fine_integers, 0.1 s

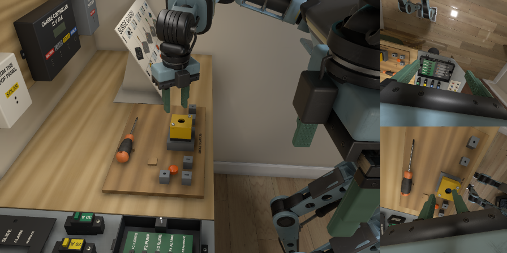R 502 -81 144, 1 0 -100, -87 -50 -1, 40. L 327 350 352, 0 0 -100, 0 100 0, 110. Base. Camera 468 561 578, -1 -79 -62, -100 -1 2
50243,-8074,14378,-27169,15688,-93,4028,32739,35043,35187,-7,31409,1,11000,0,0,0

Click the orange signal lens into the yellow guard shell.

49854,-9356,14678,-29720,10235,0,4028,32721,35054,35123,-4,31419,2,11000,-13,-11,-5
